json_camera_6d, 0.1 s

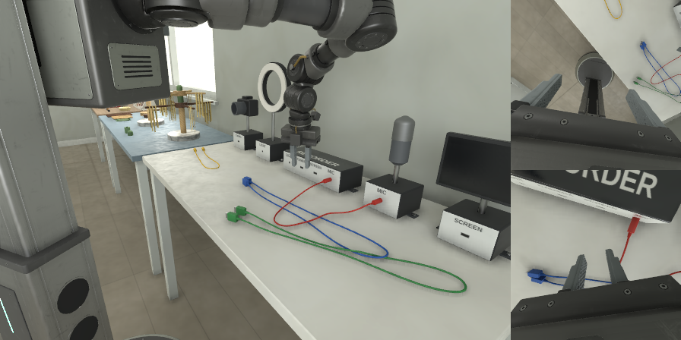R 145 -22 933, 8 89 45, 87 15 -46, 34. L -315 -408 863, 1 94 34, 93 12 -36, 110. Base. Camera 392, -1 -94 -34
{"right": {"position": [0.145, -0.022, 0.933], "rotation": [0.480, -0.436, 0.762, 0.873, 0.153, -0.462], "gripper": 0.034}, "left": {"position": [-0.315, -0.408, 0.863], "rotation": [0.377, -0.320, 0.869, 0.926, 0.121, -0.357], "gripper": 0.110}, "base": [0.000, 0.000, 0.000]}

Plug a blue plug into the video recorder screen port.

{"right": {"position": [0.098, -0.024, 0.949], "rotation": [0.163, -0.470, 0.867, 0.986, 0.043, -0.162], "gripper": 0.034}, "left": {"position": [-0.314, -0.408, 0.863], "rotation": [0.377, -0.320, 0.869, 0.926, 0.121, -0.357], "gripper": 0.110}, "base": [0.000, 0.000, 0.000]}
